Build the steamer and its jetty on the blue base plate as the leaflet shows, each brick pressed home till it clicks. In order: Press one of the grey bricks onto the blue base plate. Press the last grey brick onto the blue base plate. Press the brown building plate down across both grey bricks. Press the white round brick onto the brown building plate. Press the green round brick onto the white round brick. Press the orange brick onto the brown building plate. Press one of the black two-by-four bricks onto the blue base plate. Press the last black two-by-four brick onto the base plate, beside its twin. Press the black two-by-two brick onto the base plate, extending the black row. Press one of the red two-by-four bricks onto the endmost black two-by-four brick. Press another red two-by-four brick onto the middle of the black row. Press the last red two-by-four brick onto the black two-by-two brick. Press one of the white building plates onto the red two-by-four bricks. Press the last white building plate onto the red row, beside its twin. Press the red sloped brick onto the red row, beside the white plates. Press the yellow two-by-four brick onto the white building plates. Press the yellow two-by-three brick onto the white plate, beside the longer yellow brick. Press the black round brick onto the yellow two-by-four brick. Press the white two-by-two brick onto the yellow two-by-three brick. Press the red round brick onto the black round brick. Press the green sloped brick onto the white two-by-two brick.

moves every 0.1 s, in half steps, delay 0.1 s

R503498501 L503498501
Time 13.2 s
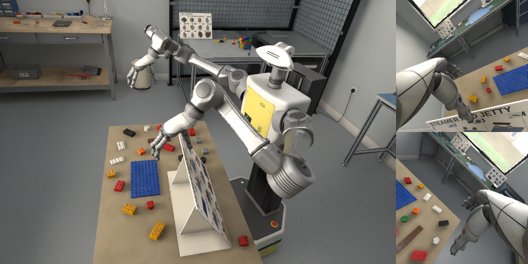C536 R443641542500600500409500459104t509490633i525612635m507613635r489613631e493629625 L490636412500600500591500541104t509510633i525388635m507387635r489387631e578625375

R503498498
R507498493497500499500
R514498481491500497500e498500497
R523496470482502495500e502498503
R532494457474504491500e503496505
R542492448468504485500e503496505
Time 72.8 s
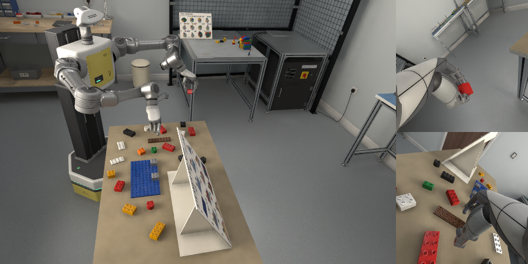C536 R460705526500600500523500403026t515521622i517580623m507547580r489543571e389639492 L503693634500600500400500499025t515470634i526429635m507429635r489453560e464643722

Lt499460482
R500500500 Lt499460482
R506512491 Lt499460482
R512524482 Lt499460482
R512532482 Lt499460483
R509534489e508516504 Lt499460483
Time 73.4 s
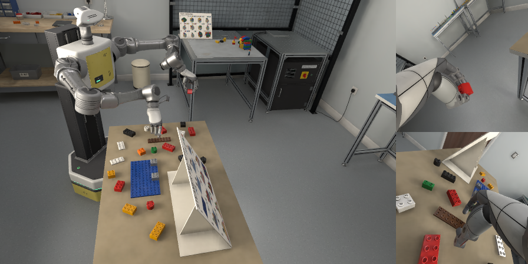C536 R463709524500600500523500403026t515521622i517580623m507547580r489543571e390642492 L503693634500600500400500499025t515471634i526429635m507429635r489453560e464643722

R504534495 Lt499460482
R502528499 Lt499460482
R497520499 Lt499460482
R497514499 Lt499460483
Lt499460483
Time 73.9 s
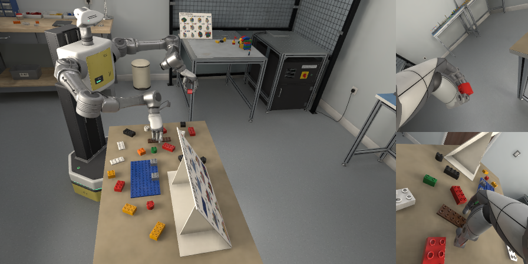C536 R463716523500600500523500403026t515521622i517580623m507547580r489543571e390645493 L503693634500600500400500499025t515471634i526429635m507429635r489453560e464643722

R498502501 Lt499460483
Lt499460482
Lt499460482
Rt500502500i500499500 Lt499460483
Rt501505500i501496500 Lt498460483
Lt498460483
Rt501505500i501496500 Lt498460483
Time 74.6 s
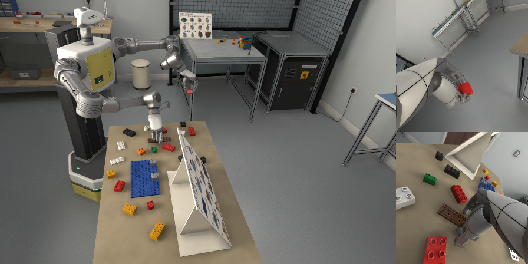C536 R464716523500600500523500403022t515524622i517578623m507547580r489543571e390645493 L503693634500600500400500499025t515471634i525429635m507429635r489453560e464643722

Rt501504500i500496500 Lt498460483
Rt501504500i500496500 Lt498460483
Rt501504500i500496501 Lt498460483
Rt500501500i500499501 Lt498460483
Rt500502499i500498499 Lt498460483
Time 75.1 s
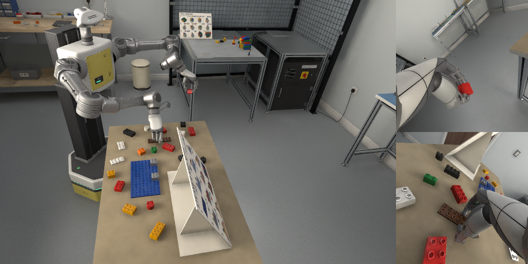C536 R464716523500600500523500403015t516530622i518574624m507547580r489543571e390645493 L503693634500600500400500499025t515471634i525429635m507429635r489453560e464643722

Rt500504499i501496498m500500497r500500497 Lt498460483
Rt500504499 Lt498460483
R497498499t500505499i500496499m500500496r500500497 Lt498460483
Rt500504499m500500497r500500497 Lt498460483
Rt500504499m500500497r500500497 Lt498460483
Rt500504499m500500497r500500497 Lt498460483
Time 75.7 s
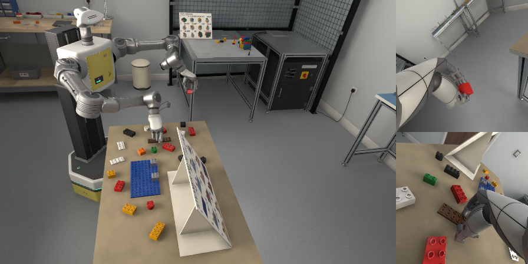C536 R463716523500600500523500403013t516530622i518573623m507547575r489544567e390645493 L503693634500600500400500499025t515471634i525429635m507429635r489453560e464643722

R497498499t500504499m500500497r500501497 Lt498460483
R498490501 Lt498460483m499519492
R498482501t500504499m500501497r500501498 Lt498460483
R499472498500496500500 Lt498460483
R498462494500490500500 Lt498460482
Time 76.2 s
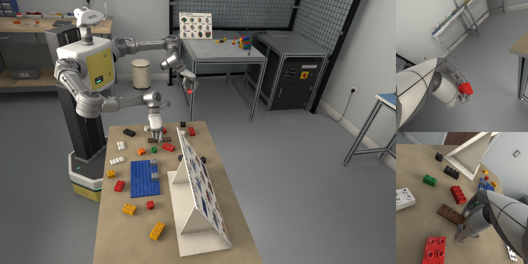C536 R463714523500600500523500403013t516531622i518572623m507548570r489545563e390644493 L503693634500600500400500499025t515471634i526429635m508429635r489453560e464643722

R498458482500478500500 Lt498460482
R499460467500468500500 Lt498460482
R498468453500462500500 Lt498460483
R498476446500460500500 Lt498460483
R498482443502458499500e439478471 Lt498460482
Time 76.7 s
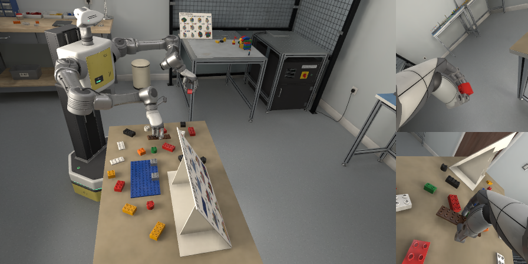C536 R464705516500600499546500411013t517531622i518572623m507548570r489545562e379637486 L503693634500600500400500499025t515471634i526429635m508429635r489453560e464643723

R498484443502458499500 Lt498460482
R497484442502460499500t500504499i501496499r500501499 Lt498460482
R499488441500460500500 Lt498460483
R500488440500460500500 Lt498460483
R499490441501460497500 Lt498460482
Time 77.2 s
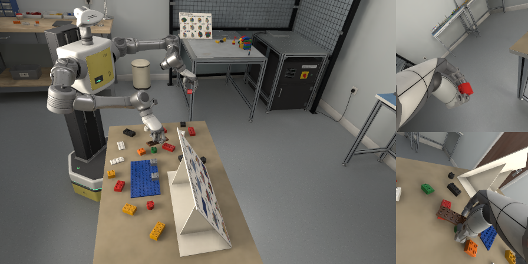C536 R464702501499600500575501434013t517531622i518572623m507548570r489546561e364633480 L503693633500600500400500499025t515471634i526429635m508429635r489453560e464643723

R499492441501460497500 Lt498460482
R499492441502458499500 Lt498460482
R499492441502458499500 Lt498460483
R499494441501460497500 Lt498460483
R499498441502460499500 Lt498460482m498520491
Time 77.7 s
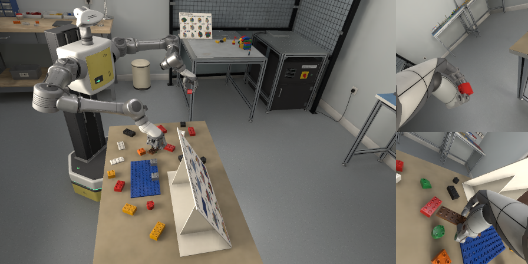C536 R464700486499600500594501465013t517531622i518572623m507548570r489546561e354630477 L503693633500600500400500499025t515471634i526429635m508429635r489453560e464643722

R500498442500460500500e499484503 Lt498460482
R500496442500460500500 Lt498460482
R498498443499460498500 Lt498460482
R498502443499460498500 Lt498460482
R498506446500462500500 Lt498460482
